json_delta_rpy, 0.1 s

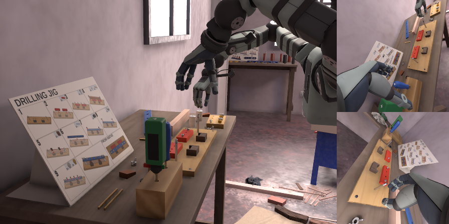R 499 -210 127, 0 1 -100, 46 89 1, 27, tips 12 20 105, 20 59 105, 5 59 106, -8 34 55. L 413 323 285, -1 0 -100, -86 51 1, 81, tips 13 10 103, 18 -89 104, 3 -89 105, -11 -90 102. Base. Camera 251 1181 432, 26 -94 -23, -96 -27 0

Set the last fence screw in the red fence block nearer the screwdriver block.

{"right": {"position": {"x": -3.9, "y": -21.9, "z": -5.0}, "rotation": {"roll": -0.2, "pitch": 0.1, "yaw": 0.2}}}
